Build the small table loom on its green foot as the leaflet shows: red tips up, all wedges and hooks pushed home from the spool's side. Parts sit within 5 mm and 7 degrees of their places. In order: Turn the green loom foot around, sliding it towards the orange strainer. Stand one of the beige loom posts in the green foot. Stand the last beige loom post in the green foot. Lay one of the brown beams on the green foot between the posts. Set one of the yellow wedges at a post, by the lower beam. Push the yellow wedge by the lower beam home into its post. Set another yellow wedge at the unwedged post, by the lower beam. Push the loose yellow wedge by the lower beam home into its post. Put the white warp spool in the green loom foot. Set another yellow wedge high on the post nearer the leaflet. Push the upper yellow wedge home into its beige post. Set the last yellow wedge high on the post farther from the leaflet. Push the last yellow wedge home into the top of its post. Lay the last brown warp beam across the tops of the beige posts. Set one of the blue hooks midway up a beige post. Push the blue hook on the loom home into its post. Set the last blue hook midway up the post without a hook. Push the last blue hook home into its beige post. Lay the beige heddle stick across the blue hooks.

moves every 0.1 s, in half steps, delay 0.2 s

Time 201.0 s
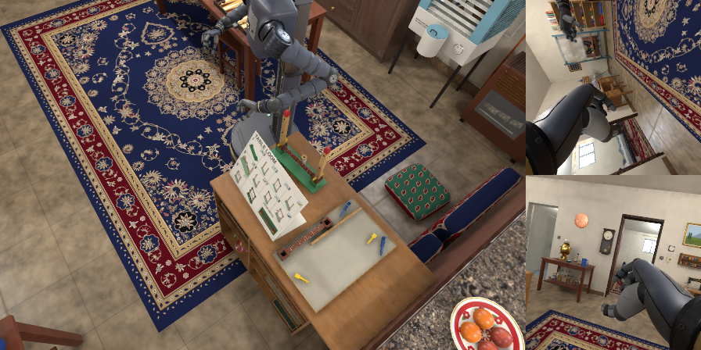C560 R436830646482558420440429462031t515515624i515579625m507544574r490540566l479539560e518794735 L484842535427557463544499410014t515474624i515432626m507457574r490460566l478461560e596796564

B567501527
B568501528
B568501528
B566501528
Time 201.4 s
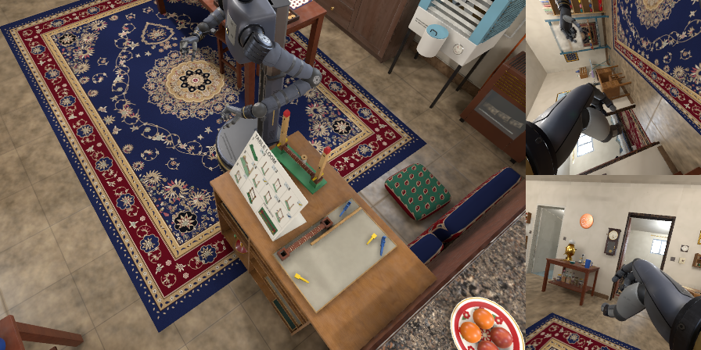C560 R408830628489558419444429457031t515515624i515579625m507544574r490540566l479539560e482794724 L464842522430557457552499415014t515474624i515432626m507457574r490460566l478461560e574796561

B564501528
L502502499 B560501527
B556501525
B550501522
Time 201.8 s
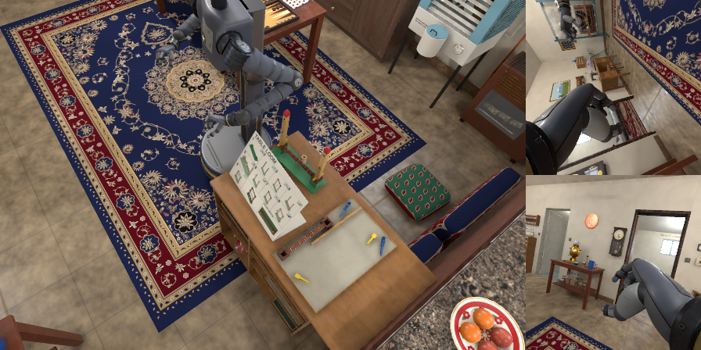C560 R380830607497558418448429452031t515515624i515579625m507544574r490540566l479539560e445794709 L445842507434557451559499419014t515474624i515432626m507457574r490460566l478461560e551796555

B543500519
B535500516
R503500503 B528500514
B519500510
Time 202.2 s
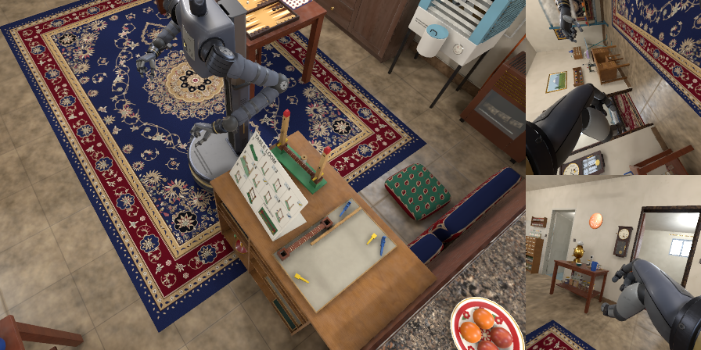C560 R359830590502558418451430449031t515515624i515579625m507544574r490540566l479539560e418794696 L432843494438557446564499424014t515474624i515432626m507457574r490460566l478461560e534796549

B510500505
B505500504
B508500508
B516500514
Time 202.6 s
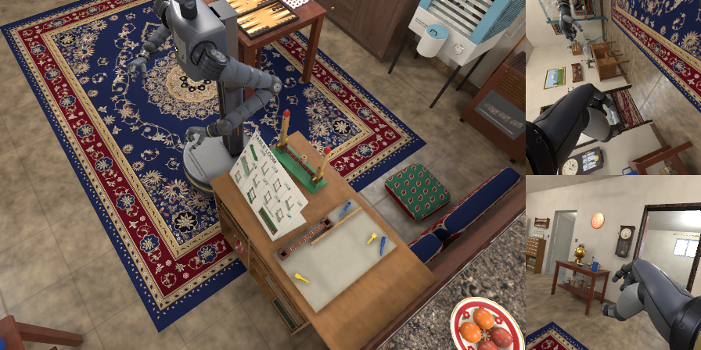C560 R352830582504558418452430448031t515515624i515579625m507544574r490540566l479539560e408794690 L427843488439557445567499425014t515474624i515432626m507457574r490460566l478461560e528796547

B526500520
B536501524
B544501530
B550501534
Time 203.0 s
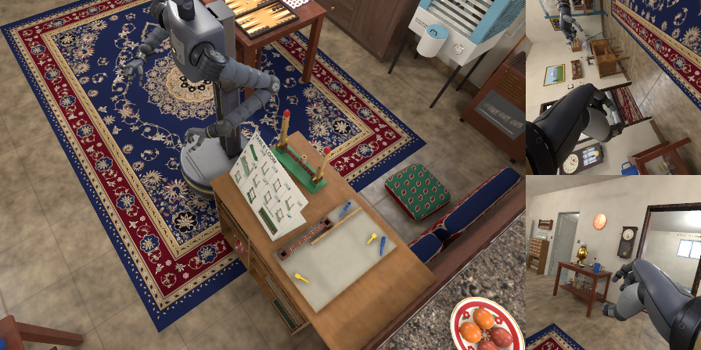C560 R347830576507557418455429446031t515515624i515579625m507544574r490540566l479539560e398794685 L426842485441556442569499428014t515474624i515432626m507457574r490460566l478461560e523796546

B555502538
B560502543
R498504496 B564502544
B566503546
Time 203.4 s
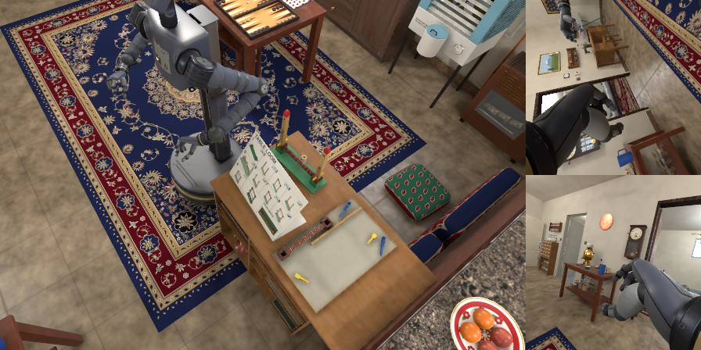C560 R331830552516558420460429442031t515515624i515579625m507544574r490540566l479539560e370794666 L418842470448557436577499436014t515474624i515432626m507457574r490460566l478461560e509796542

B567503548
B568503547
B567503545
B563503544
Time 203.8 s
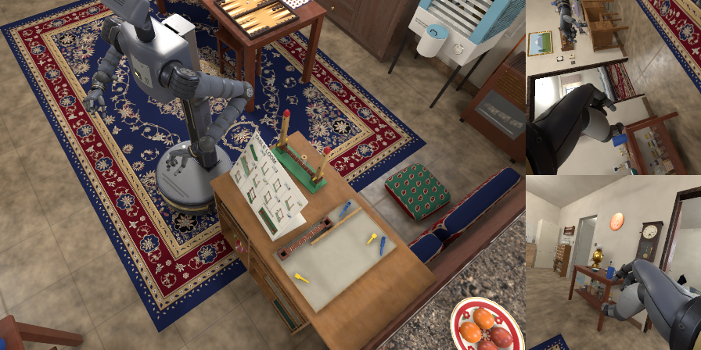C560 R313830518527558423469429436031t515515624i515579625m507544574r490540566l479539560e335794637 L411842449457557430585499447014t515474624i515432626m507457574r490460566l478461560e491796533

B559502541
B555502537
B549502534
B541502530
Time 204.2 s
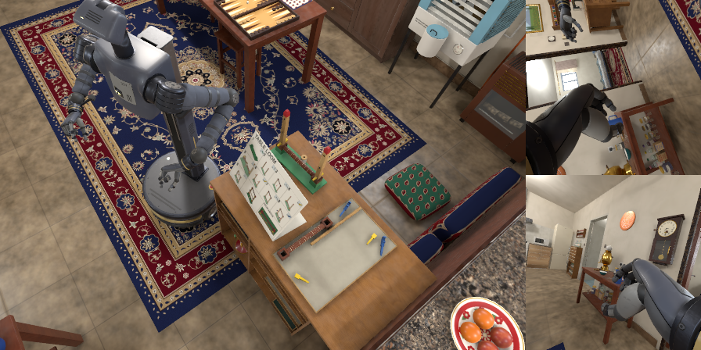C560 R300830483538558428478430433031t515515624i515579625m507544574r490540566l479539560e307794604 L407842428467557425591499460014t515474624i515432626m507457574r490460566l478461560e475796523

B533501523
B525501516
R502500505 B517501510
B508501505
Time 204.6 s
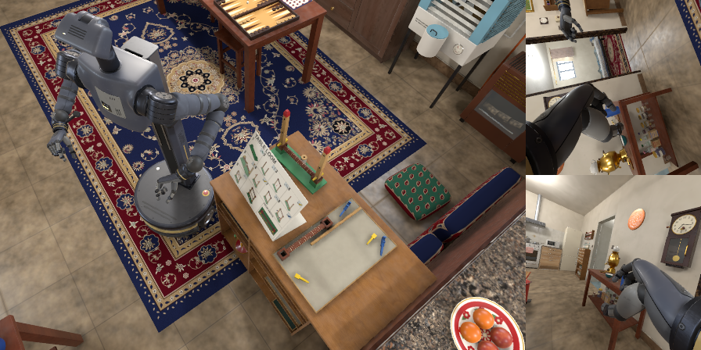C560 R295831458544558432485430431031t515515624i515579625m507544574r490540566l479539560e290794580 L407843414475557422595499468014t515474624i515432626m507457574r490460566l478461560e465796515

hold
hold
hold
hold
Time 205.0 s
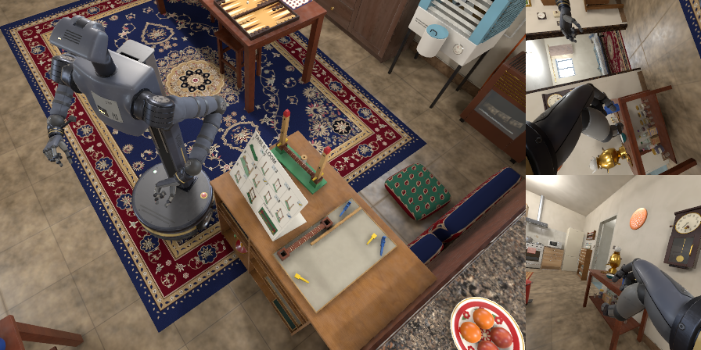C560 R294830453545558432486430431031t515515624i515579625m507544574r490540566l479539560e286794574 L406842410476557421595499470014t515474624i515432626m507457574r490460566l478461560e463796512

hold
hold
hold
B500500500
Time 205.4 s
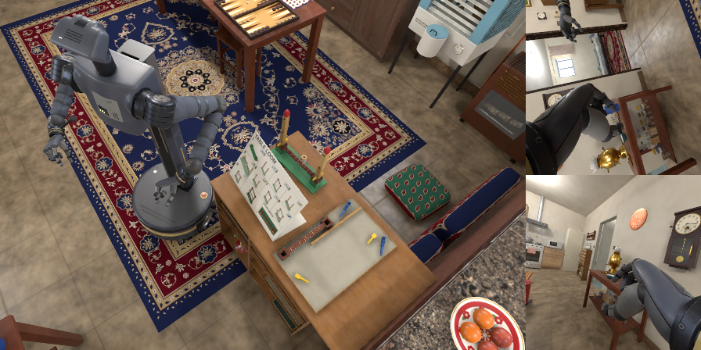C560 R294830453545558432486429431031t515515624i515579625m507544574r490540566l479539560e286794574 L407842411476557421595499470014t515474624i515432626m507457574r490460566l478461560e463796512

B502500505
B506500515
B511500528
B515501539
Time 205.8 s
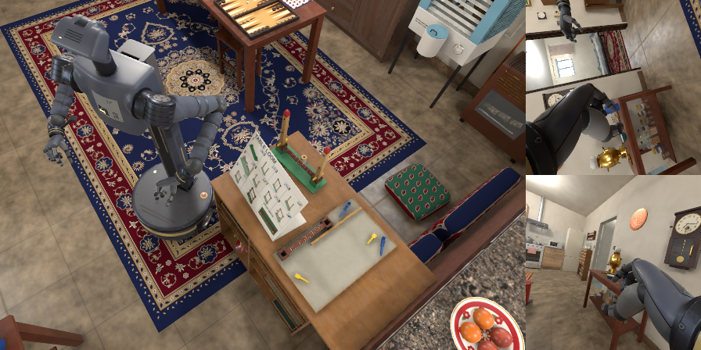C560 R294830453546558432486429431031t515515624i515579625m507544574r490540566l479539560e286794573 L407842411477557421596499471014t515474624i515432626m507457574r490460566l478461560e463796513

R500504496 L501504497 B519501549
B523501556
B526501562
R501502497 B527501568
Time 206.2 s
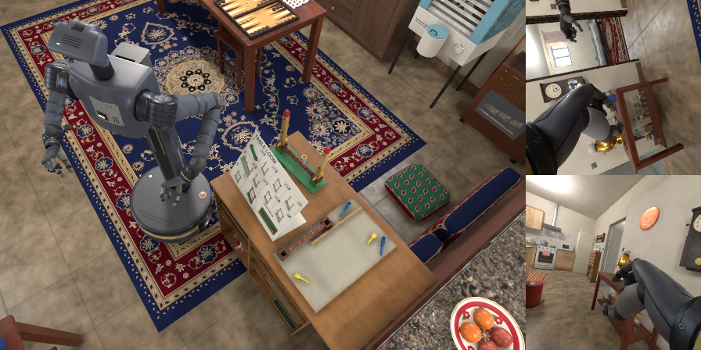C560 R299830437554558439495429429031t515515624i515579625m507544574r490540566l479539560e275794556 L416842410487557419599499483014t515474624i515432626m507457574r490460566l478461560e458796518

B528502572
B528502574
L503502501 B527502571
B525502566
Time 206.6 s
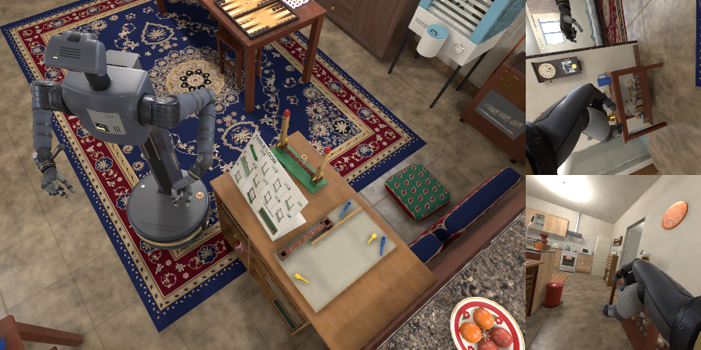C560 R310830411566558451510429430031t515515624i515579625m507544574r490540566l479539560e262794522 L430842409504557418600499504014t515474624i515432626m507457574r490460566l478461560e449796524

B523501560
B520501552
L498502501 B516501544
B512501533
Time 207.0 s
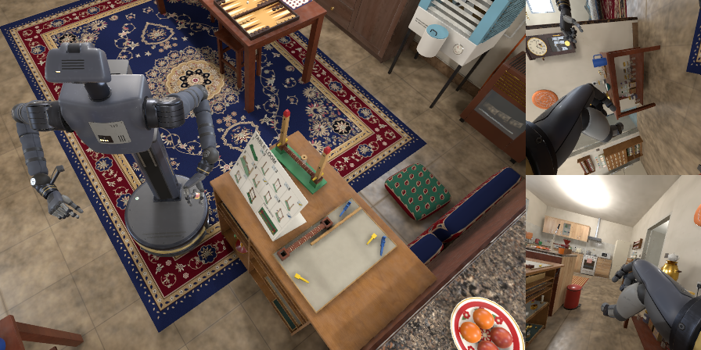C560 R327830389574558466524429433031t515515624i515579625m507544574r490540566l479539560e256794488 L445842412521557420597499524014t515474624i515432626m507457574r490460566l478461560e439796528

R499502503 B507500520
B504500509
R497502503 L498502501 B510500502
B524500499
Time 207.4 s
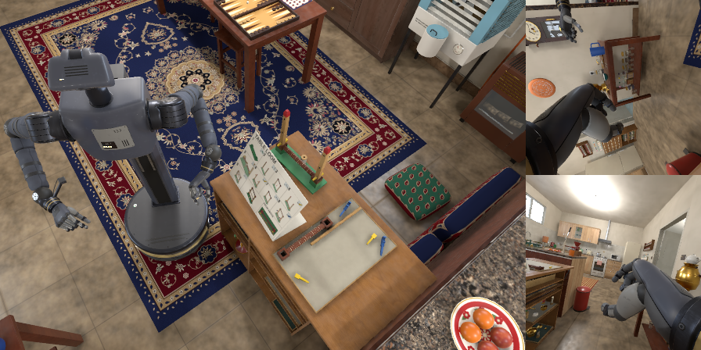C560 R336830379577558474531430436031t515515624i515579625m507544574r490540566l479539560e256794471 L451842414529557423594499534014t515474624i515432626m507457574r490460566l478461560e434796529

B538500495
B549500492
B554500490
B553499490
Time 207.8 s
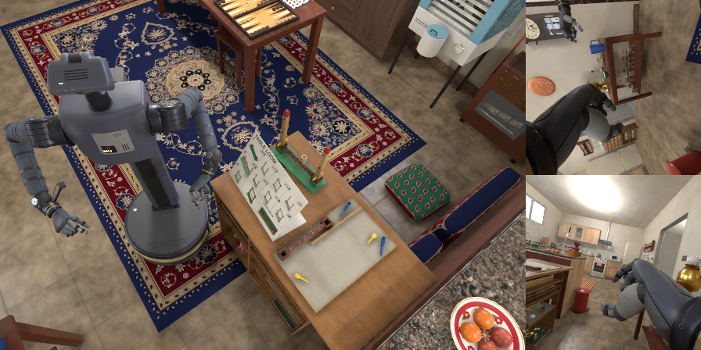C560 R338830371577557473531429437031t515515624i515579625m507544574r490540566l479539560e258794461 L452842406529556423594499534014t515474624i515432626m507457574r490460566l478461560e436796520

B546499491
B535500494
B520500497
L501500506
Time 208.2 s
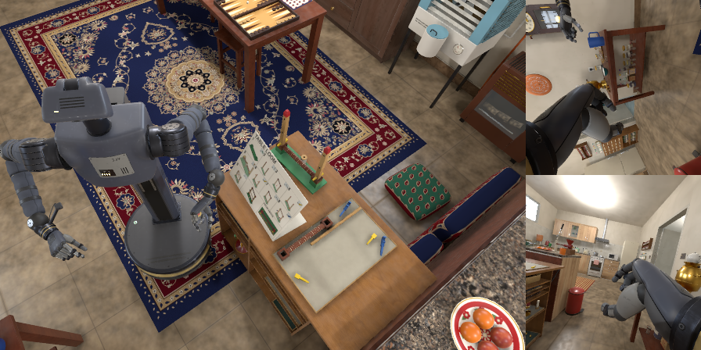C560 R340830348577558472530430435031t515515624i515579625m507544574r490540566l479539560e263794441 L456843380527557423595499532014t515474624i515432626m507457574r490460566l478461560e441796496

hold
hold
hold
hold
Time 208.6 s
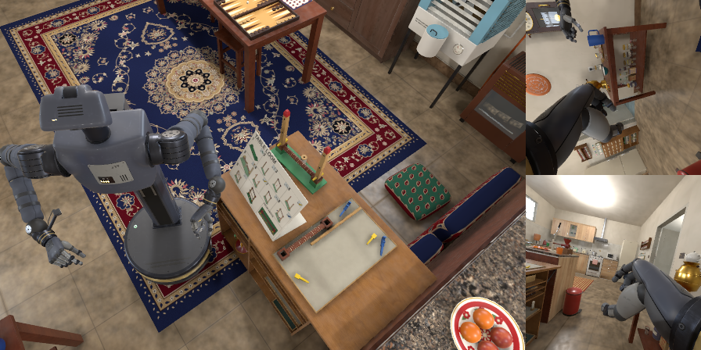C560 R340830344577558471529429435031t515515624i515579625m507544574r490540566l479539560e263794437 L456842375526557422595499531014t515474624i515432626m507457574r490460566l478461560e443796490

hold
hold
hold
hold
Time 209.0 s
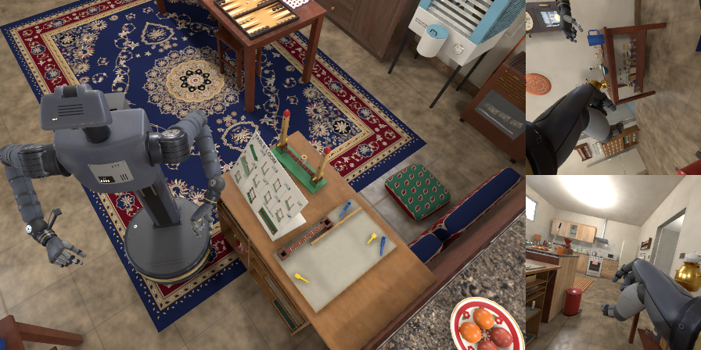C560 R340830343577558472529429435031t515515624i515579625m507544574r490540566l479539560e263794437 L456842375527557422595499532014t515474624i515432626m507457574r490460566l478461560e443796490

hold
L505500498494490507500
L511496495489480514500
L512492497486474517500
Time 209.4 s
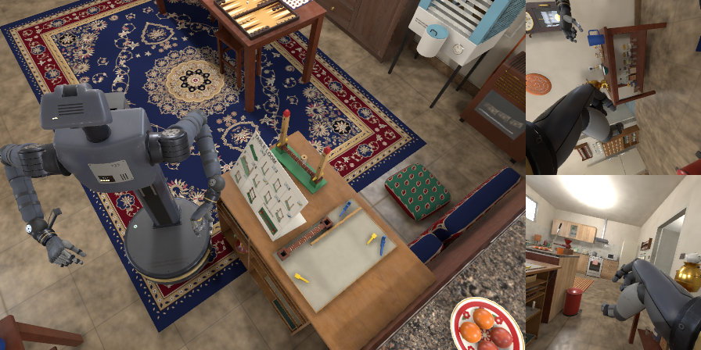C560 R341830344577558472529429436031t515515624i515579625m507544574r490540566l479539560e263794437 L456842375527557422595499532014t515474624i515432626m507457574r490460566l478461560e443796490

L513492494486470517500
L516492493486470517500
L520488491483472516500
L523486492484472518500e467500495
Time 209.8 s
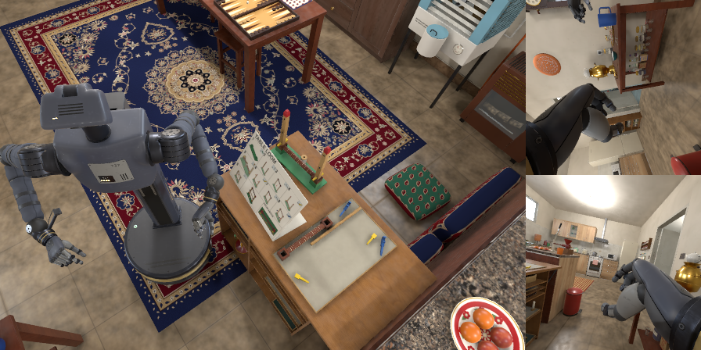C560 R340830344577558472529429436031t515515624i515579625m507544574r490540566l479539560e263794437 L459840374535553423587514548014t515474624i515432626m507457574r490460566l478461560e432797490

L525484491484470518500e488494503
L528484490484470518500e498494505
L530482489484470518500e498500501
L532480488484472518500e497504497
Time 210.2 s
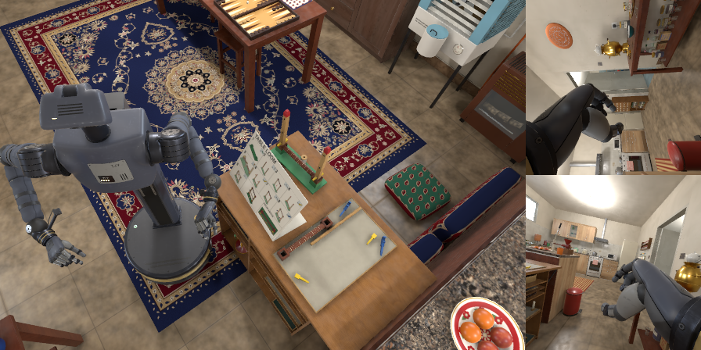C560 R340830344577558472529429436031t515515624i515579625m507544574r490540566l479539560e263794437 L465837372545549425571531563014t515474624i515432626m507457574r490460566l478461560e425798488

L535478486484472518500
L536478484483470516500
L538478483483470516500
L539478485484470518500
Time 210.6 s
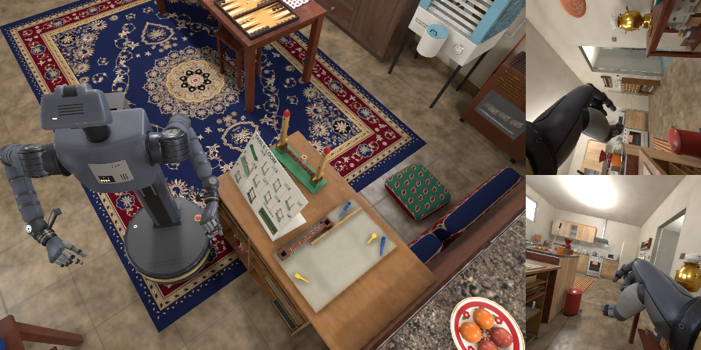C560 R341830344577558472529429436031t515515624i515579625m507544574r490540566l479539560e263794437 L472832370554548430550548572014t515474624i515432626m507457574r490460566l478461560e423800487

L541478484484470518500
L543480483484472518500
L543482483486472517500
L545484482486470517500
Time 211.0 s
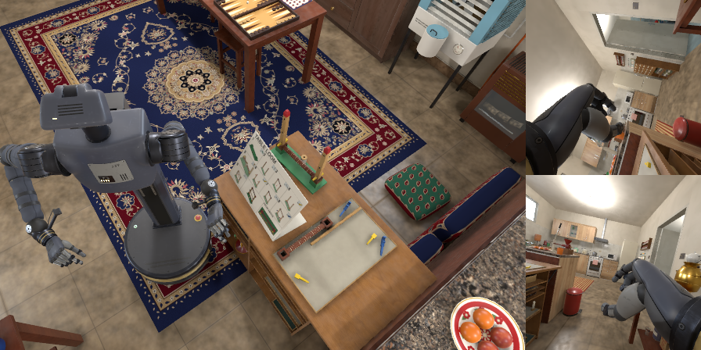C560 R340830344577558472529429436031t515515624i515579625m507544574r490540566l479539560e263794437 L481826366562548438525563574014t515474624i515432626m507457574r490460566l478461560e417806480

L545486482484470518500
L545490482484470518500
L546492481486470517500e512532459
L546494481486470517500e527530464
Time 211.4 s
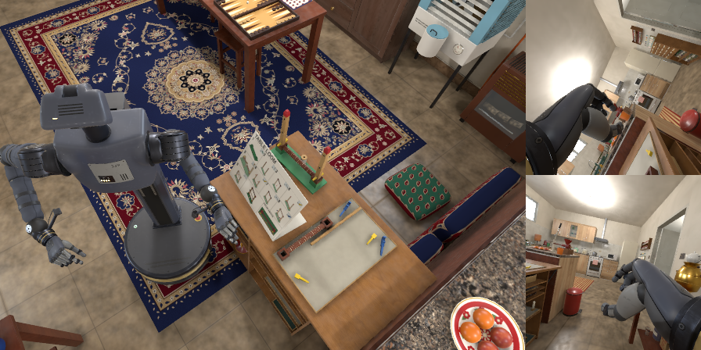C560 R340830344577558472529429436031t515515624i515579625m507544574r490540566l479539560e263794437 L492822362568550447499573568014t515474624i515432626m507457574r490460566l478461560e417813472

L547494483483472516500e537530466
L547498483483472516500e544528465
L546502481484470518500e549526463
L546506481484470518500e551526457
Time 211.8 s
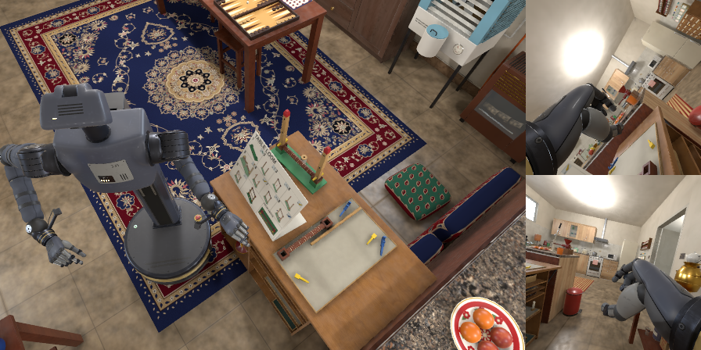C560 R340830344577558472529429436031t515515624i515579625m507544574r490540566l479539560e263794437 L502820359572554456475579556014t515474624i515432626m507457574r490460566l478461560e421820462

L546510481486470517500e552524455
L546514481486470517500e553522452
L546516481485472520500e554518449
L547518483485472520500e554514449
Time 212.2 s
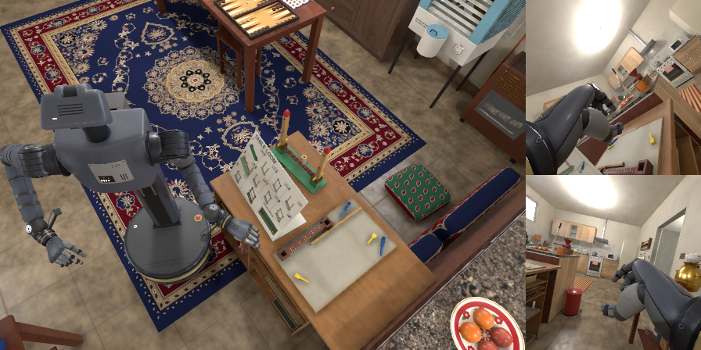C560 R340830343577558472529429436031t515515624i515579625m507544574r490540566l479539560e263794437 L513821355573560466453580538014t515474624i515432626m507457574r490460566l478461560e431826452

L547520483486470517500e555510447
L546524481486470517500e554508445
L545524482484472518500e554504445
L545526482485472520500e555498447
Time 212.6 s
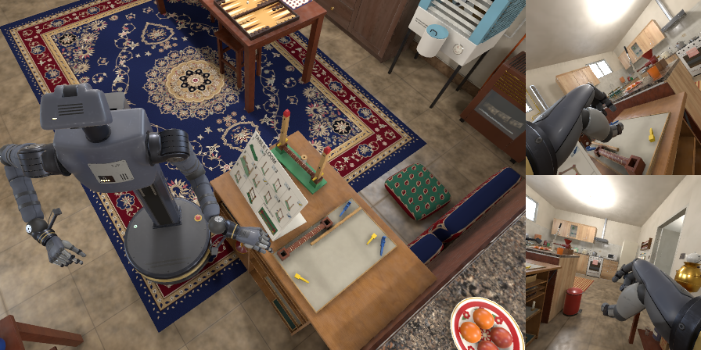C560 R340830344577558472529429436031t515515624i515579625m507544574r490540566l479539560e263794437 L523825351570566474436575516014t515474624i515432626m507457574r490460566l478461560e442829441

L545528484485470520500e540498438
L544528485484470518500e525500434
L541530484486472517500e523498435
L539530485486472517500e524492437
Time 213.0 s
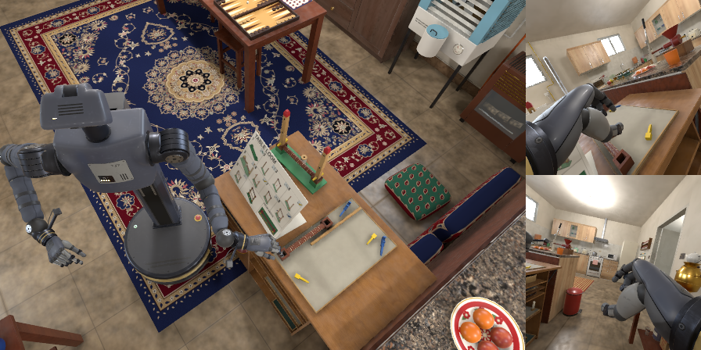C560 R341830344577558472529429436031t515515624i515579625m507544574r490540566l479539560e263794437 L533831348565573481424565492014t515474624i515432626m507457574r490460566l478461560e453830429

L538530487485470520500e518490433
L538530487485470520500
L535530486484472518500
L532530488486472517500
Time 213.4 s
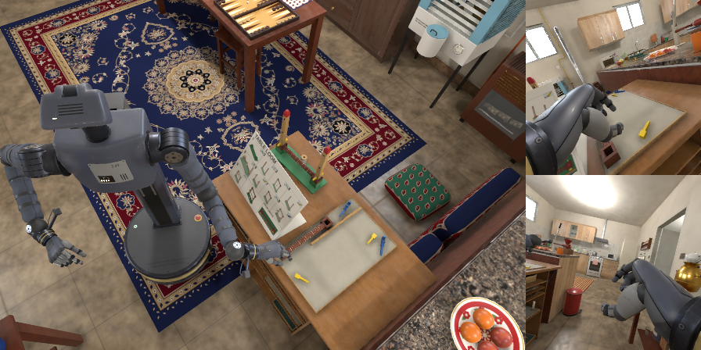C560 R340830344577558472529429436031t515515624i515579625m507544574r490540566l479539560e263794437 L542837345558580486421552467014t515474624i515432626m507457574r490460566l478461560e457828415

L531530491486472517500
L529528491484472518500
L525526493484470518500
L521524493484470518500
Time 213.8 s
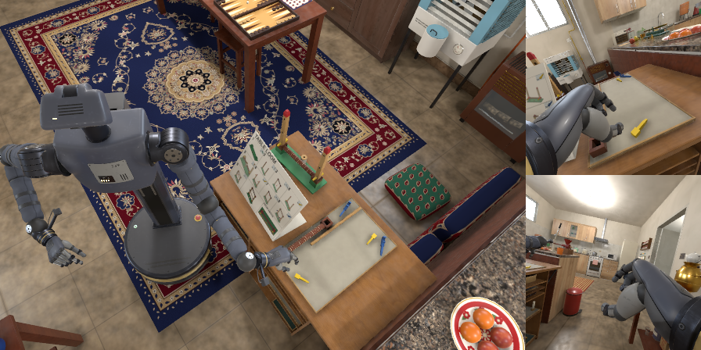C560 R340830343577558472529429436031t515515624i515579625m507544574r490540566l479539560e263794437 L549844342550586488424536445014t515474624i515432626m507457574r490460566l478461560e460825400

L519524494484472518500
L518524496485472520500
L516524497487472519500
L514526496486474517500
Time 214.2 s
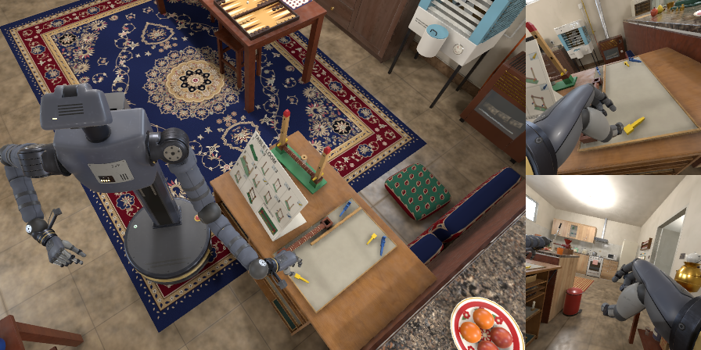C560 R340830343577558472529429435031t515515624i515579625m507544574r490540566l479539560e263794437 L554849340540591487435517426014t515474624i515432626m507457574r490460566l478461560e463819388

L510530498487478515500
L506530499493486508500
L502528499
L500518500
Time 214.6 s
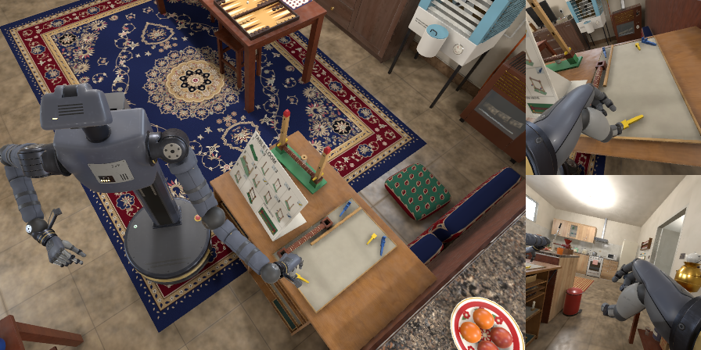C560 R341830343577558472529429435031t515515624i515579625m507544574r490540566l479539560e263794437 L556855340530594484450501413014t515474624i515432626m507457574r490460566l478461560e469811380

hold
L500502500
hold
hold
L500520500
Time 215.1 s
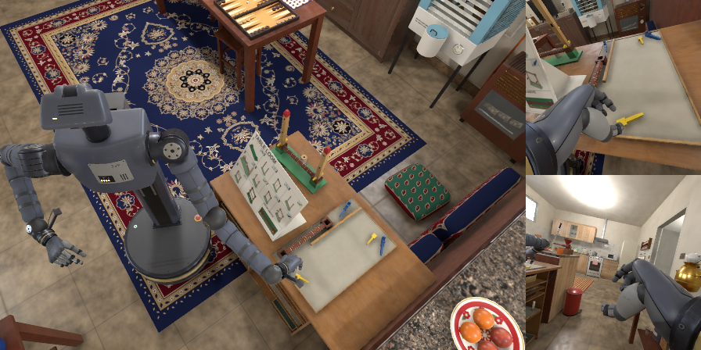C560 R341830344577558472529429436031t515515624i515579625m507544574r490540566l479539560e263794437 L556859340530594483452500412014t515474624i515432626m507457574r490460566l478461560e470811379

L500536500
L500540500
L502536499
L500526500
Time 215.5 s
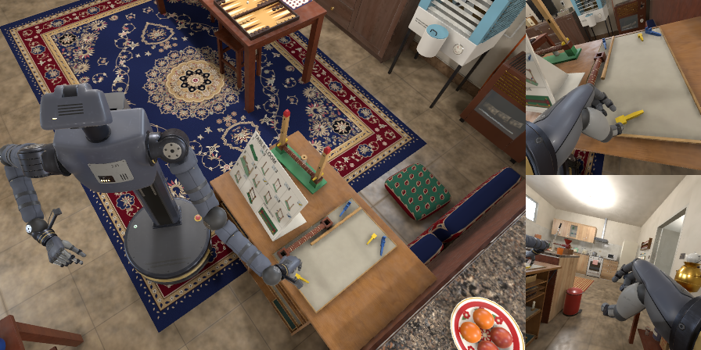C560 R340830344577558472529429436031t515515624i515579625m507544574r490540566l479539560e263794437 L556864340530594484452500412014t515474624i515432626m507457574r490460566l478461560e470810379

L500516500
hold
hold
hold
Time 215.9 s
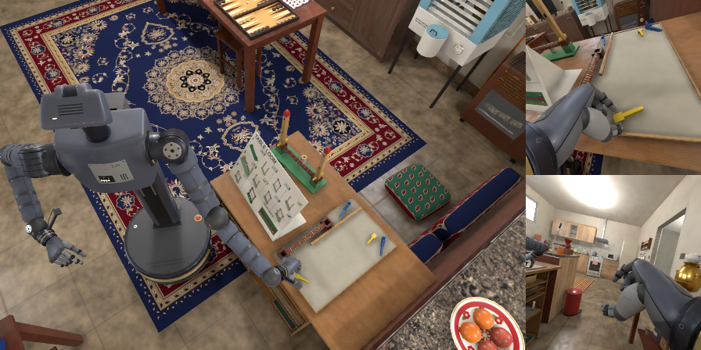C560 R340830344577558472529429436031t515515624i515579625m507544574r490540566l479539560e263794437 L556868340530594484452500412014t515474624i515432625m507457574r490460566l478461560e471810379

Lt499496500i500504500
Li500505500
Lt500496500
Lt500496501i501506500
Lt500497500i501506500
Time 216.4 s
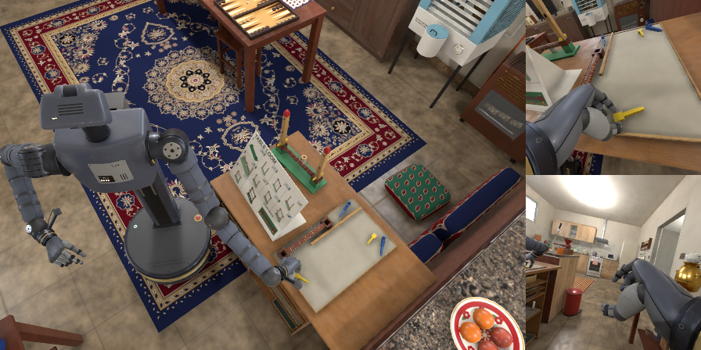C560 R340830344577558472529429436031t515515624i515579625m507544574r490540566l479539560e263794437 L556868340530594484452500412010t515471624i515435626m507457574r490460566l478461560e471810379

Lt500496500i501506500
Lt500498499i500503499
Lt501493498i501507497m500500499r500500499l501499499
Lt501488497i502511496m500500497r500500497l501500497
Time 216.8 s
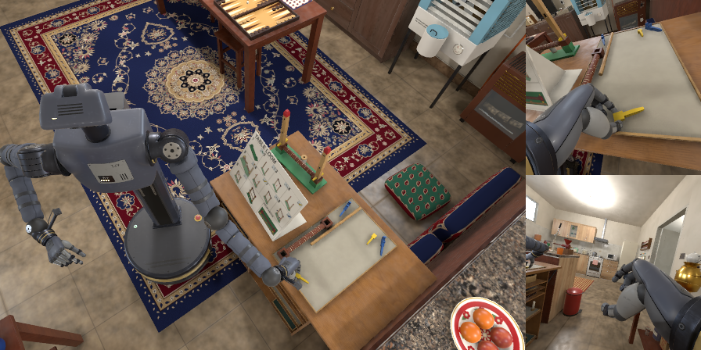C560 R340830344577558472529429436031t515515624i515579625m507544574r490540566l479539560e263794437 L556868340530594483452500412006t515469625i516439626m507457574r490460566l478461560e471810379

Lt501486496i502512496
Lm500500497r500500497l501500497
Lm500500497r500500497l501499497
Lm500500497
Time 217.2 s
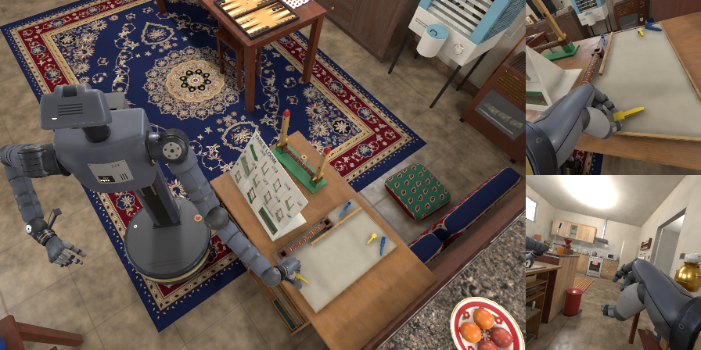C560 R340830344577558472529429436031t515515624i515579625m507544574r490540566l479539560e263794437 L556868339530594483452500412005t515468624i516440625m507457571r490460563l479461557e471810379

L501500502m500500497r500500497l500500498
L501490502i502512496m500500497r500499497l500500498
L502474499t501491498i501508498m500500497l500500498
L499460498t500494499i500505499m500500497r500499498l500499498
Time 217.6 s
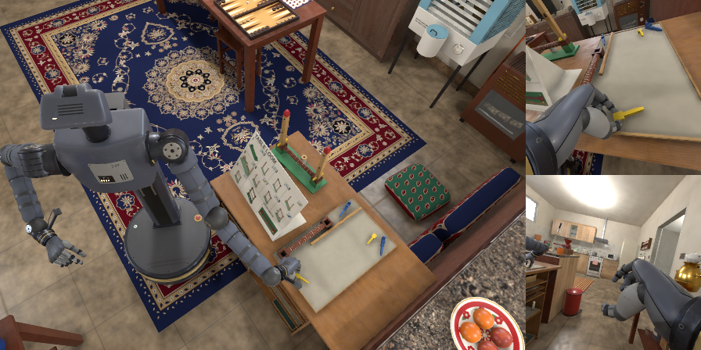C560 R341830343577558472529429436031t515515624i515579625m507544574r490540566l479539560e263794437 L556867340530594483452500412005t515468624i516440625m507457568r490460560l479460554e471810379

L500448500m500499498r500499499l500499499
L500448500m500499500l500499500
L502468499
hold
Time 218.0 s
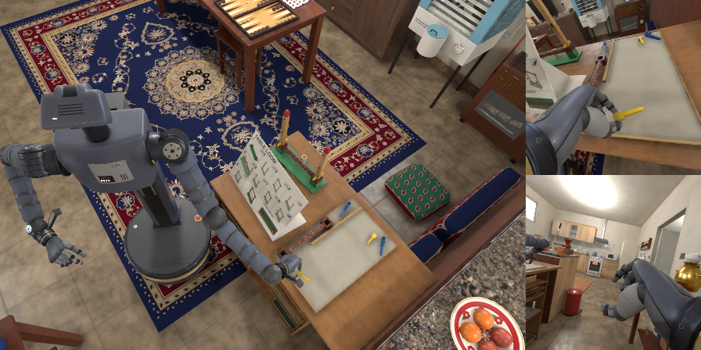C560 R340830343577558472529429436031t515515624i515579625m507544574r490540566l479539560e263794437 L556857340530594483452500412005t515468625i515439626m507456565r490459558l479460552e469811379

hold
hold
hold
L499484503
L496466506499500498500
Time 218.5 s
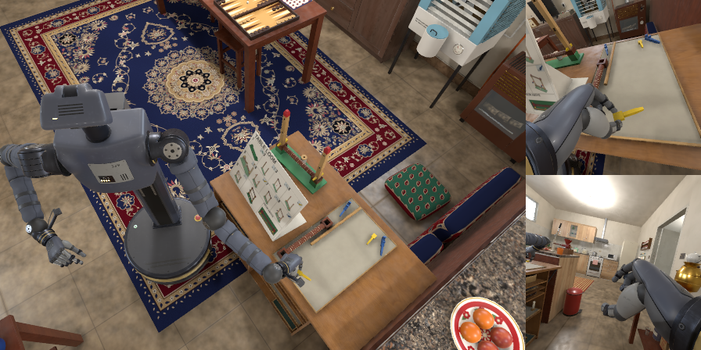C560 R341830343577558472529429436031t515515624i515579625m507544574r490540566l479539560e263794437 L557855340530594484452500412006t515468625i515439626m507456565r490459558l479459552e469811379

L486462504493506494500
L477466502486512489500
L474472501478516486500t501494498i501507498r500499501l500500501e463542545
L472476497476518485500e476544563
